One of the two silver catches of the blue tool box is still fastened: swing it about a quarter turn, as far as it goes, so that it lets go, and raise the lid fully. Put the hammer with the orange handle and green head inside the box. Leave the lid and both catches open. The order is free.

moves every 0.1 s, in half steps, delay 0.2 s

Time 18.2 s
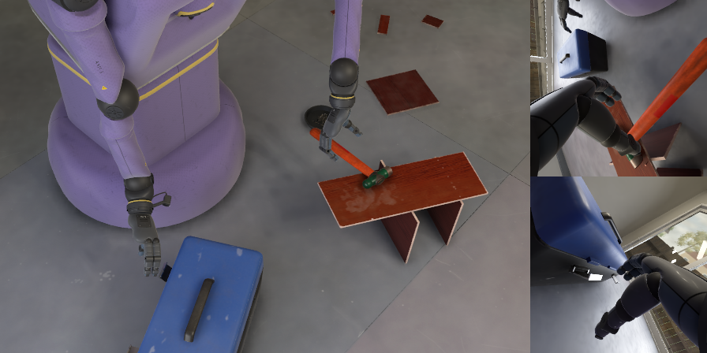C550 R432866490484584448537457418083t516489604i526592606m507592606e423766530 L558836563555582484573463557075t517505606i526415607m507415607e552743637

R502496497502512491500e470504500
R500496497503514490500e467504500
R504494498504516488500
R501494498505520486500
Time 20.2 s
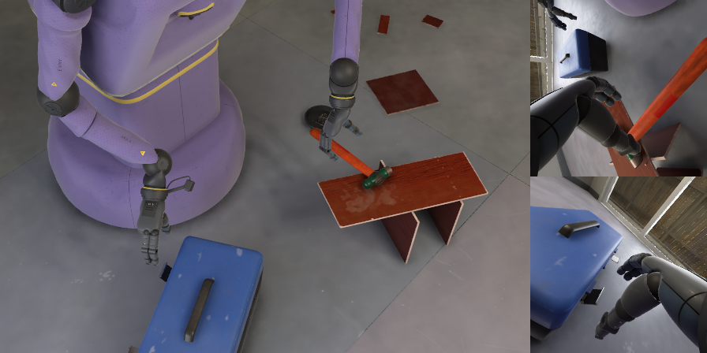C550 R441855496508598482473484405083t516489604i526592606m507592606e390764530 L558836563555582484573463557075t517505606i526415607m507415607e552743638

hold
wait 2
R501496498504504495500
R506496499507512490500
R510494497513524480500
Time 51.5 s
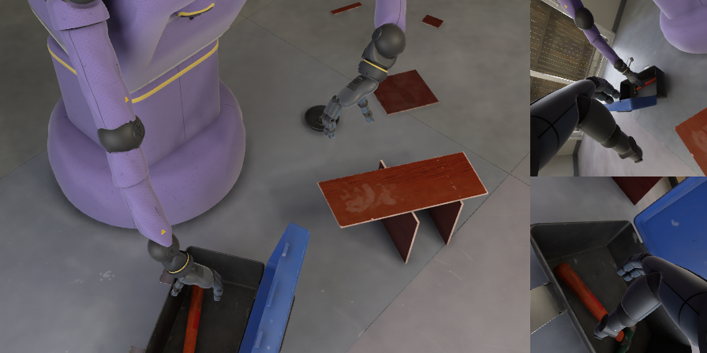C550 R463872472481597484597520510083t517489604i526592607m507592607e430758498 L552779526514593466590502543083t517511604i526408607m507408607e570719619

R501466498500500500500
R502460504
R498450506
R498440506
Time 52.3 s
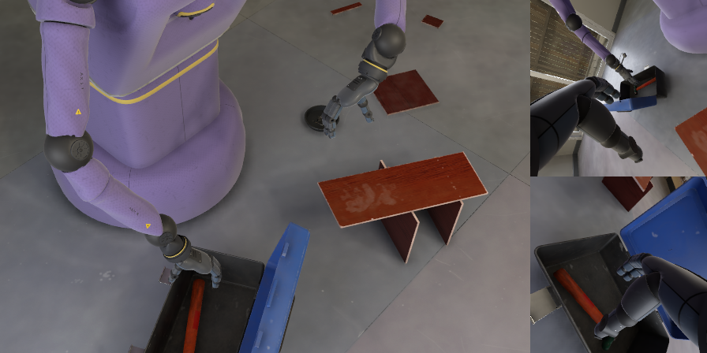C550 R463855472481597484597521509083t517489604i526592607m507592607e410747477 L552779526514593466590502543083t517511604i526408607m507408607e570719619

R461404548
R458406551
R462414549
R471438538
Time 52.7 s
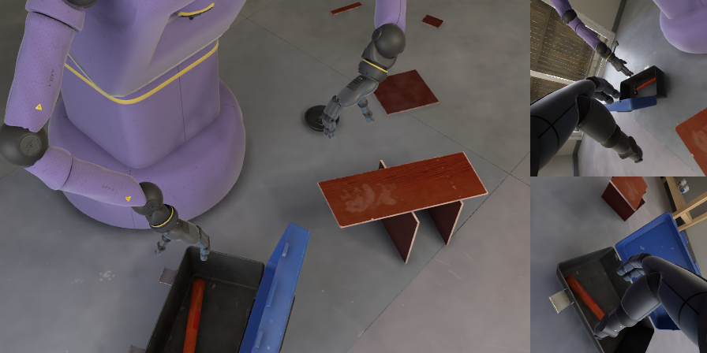C550 R455836480481597484597521509083t517489604i526592607m507592607e391738472 L552779526514593466590502543083t517511604i526408607m507408607e570719619

R482462524
R491482511
hold
R499498502
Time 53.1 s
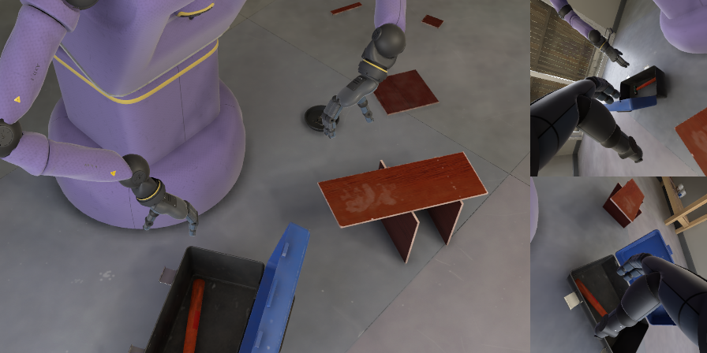C550 R450824487481597484597520510083t517489604i526592607m507592607e380730471 L552779526514593466590502543083t517511604i526408607m507408607e570719619

hold
hold
hold
hold
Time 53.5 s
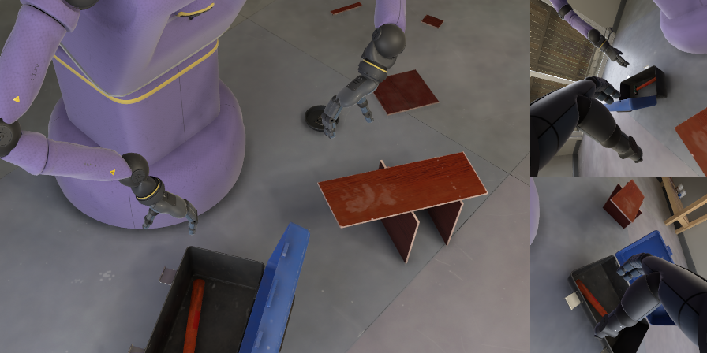C550 R450824487481597485597521510083t517489604i526592607m507592607e380730471 L552779526514593466590502543083t517511604i526408607m507408607e570719619

hold
hold
hold
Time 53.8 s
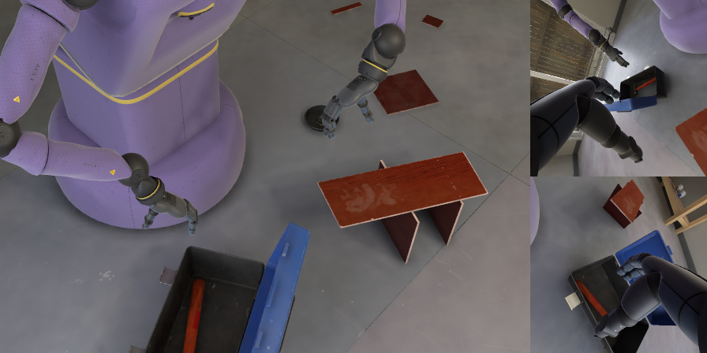C550 R450824487481597485597521510083t517489604i526592607m507592607e380730471 L552779526514593466590502543083t517511604i526408607m507408607e570719619

hold
hold
hold
hold
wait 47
done
